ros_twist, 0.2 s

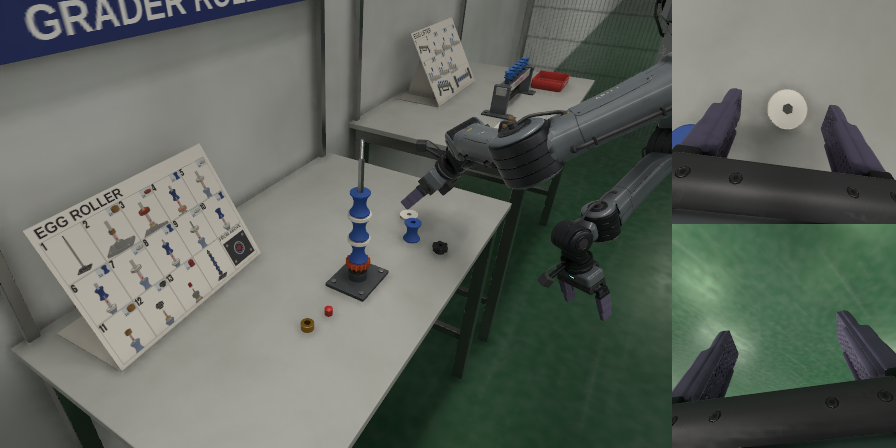R 85 61 640, -40 -8 -91, 69 -69 -24, 94. L 551 2 817, 58 -15 -80, -24 -97 0, 76. Base. Camera 336 1112 1450, 31 -78 -55, -93 -37 0

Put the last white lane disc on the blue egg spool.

right_twist: {linear: {x: 0.000, y: 0.000, z: 0.000}, angular: {x: 0.00, y: 0.00, z: 0.00}}
right_gripper: {position: 0.094}
left_twist: {linear: {x: 0.015, y: -0.056, z: -0.025}, angular: {x: 0.00, y: 0.00, z: 0.00}}
left_gripper: {position: 0.076}
cmd_vel: {linear: {x: 0.000, y: 0.000}, angular: {z: 0.00}}
